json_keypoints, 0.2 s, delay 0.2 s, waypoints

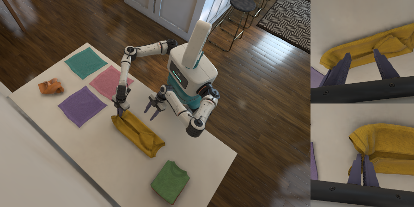R 587 -32 857, 19 12 -97, -32 95 5, 6. L 419 98 926, 46 5 -89, -13 99 -1, 60. Base. Camera 750 545 2128, -31 -37 -88, -86 50 9
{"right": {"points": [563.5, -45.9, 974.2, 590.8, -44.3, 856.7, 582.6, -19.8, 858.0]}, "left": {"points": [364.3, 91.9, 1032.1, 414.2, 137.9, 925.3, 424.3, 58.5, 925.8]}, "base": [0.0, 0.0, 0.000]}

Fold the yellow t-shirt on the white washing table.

{"right": {"points": [561.4, -41.2, 989.4, 586.6, -36.5, 871.5, 578.0, -13.9, 873.1]}, "left": {"points": [356.5, 96.1, 1031.0, 411.0, 141.3, 926.2, 418.9, 61.7, 926.5]}, "base": [-0.6, 0.2, 0.000]}
